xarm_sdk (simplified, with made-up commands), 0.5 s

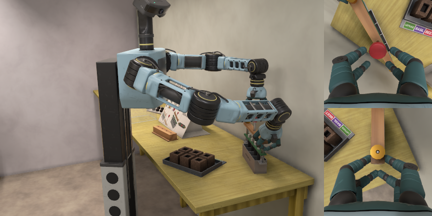R 548 -70 149, -10 56 -82, 98 17 0, 21, tips 19 -19 130, 19 18 130, -19 5 125, -19 -5 125. L 527 91 233, 0 0 -100, -94 33 0, 49, tips 19 33 131, 19 -32 131, -19 -26 130, -19 26 130. Base. Camera 349 -1328 622, -17 96 -24, 99 17 -4
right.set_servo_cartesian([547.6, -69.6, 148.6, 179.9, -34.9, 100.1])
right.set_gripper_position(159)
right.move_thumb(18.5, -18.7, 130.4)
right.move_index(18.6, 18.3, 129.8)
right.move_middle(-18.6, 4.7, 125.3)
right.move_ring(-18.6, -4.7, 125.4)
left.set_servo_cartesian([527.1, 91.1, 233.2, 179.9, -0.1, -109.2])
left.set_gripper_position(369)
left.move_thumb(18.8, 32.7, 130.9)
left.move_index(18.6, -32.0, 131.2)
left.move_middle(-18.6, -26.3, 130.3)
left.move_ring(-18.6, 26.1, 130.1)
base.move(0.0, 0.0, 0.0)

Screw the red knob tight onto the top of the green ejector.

right.set_servo_cartesian([547.6, -69.8, 148.7, 179.6, -34.9, 100.0])
right.set_gripper_position(49)
right.move_thumb(18.7, 11.5, 116.1)
right.move_index(20.6, -26.8, 93.8)
right.move_middle(-18.6, -24.0, 102.1)
right.move_ring(-18.6, 23.9, 102.2)
left.set_servo_cartesian([507.2, 86.7, 232.9, 179.5, 0.3, -44.4])
left.set_gripper_position(352)
left.move_thumb(18.8, 31.2, 131.2)
left.move_index(18.6, -31.6, 131.5)
left.move_middle(-18.6, -31.4, 130.6)
left.move_ring(-18.6, 31.3, 130.8)
